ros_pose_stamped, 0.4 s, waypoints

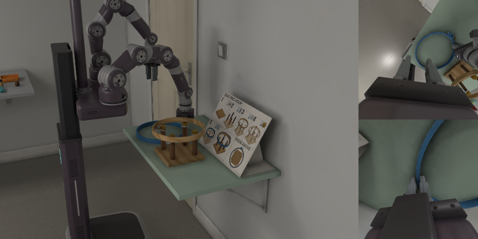R 471 -11 25, 0 0 -100, -92 39 0, 12. L 341 191 281, -1 -1 -100, 48 -87 0, 39. Base. Camera -228 -2114 972, 28 89 -37, 95 -30 -1
right_pose: {position: {x: 0.4711, y: -0.0106, z: 0.0249}, orientation: {x: -0.550, y: 0.835, z: 0.002, w: 0.000}}
right_gripper: {position: 0.0125}
left_pose: {position: {x: 0.3409, y: 0.1907, z: 0.2814}, orientation: {x: 0.968, y: 0.250, z: -0.006, w: 0.004}}
left_gripper: {position: 0.0391}
base: {forward: 0.0000, left: 0.0000, turn_left: 0.000}

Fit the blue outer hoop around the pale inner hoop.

right_pose: {position: {x: 0.4710, y: -0.0108, z: 0.0328}, orientation: {x: -0.543, y: 0.840, z: -0.001, w: -0.004}}
right_gripper: {position: 0.0000}
left_pose: {position: {x: 0.3411, y: 0.1908, z: 0.2813}, orientation: {x: 0.968, y: 0.250, z: -0.006, w: 0.003}}
base: {forward: 0.0001, left: -0.0001, turn_left: 0.000}
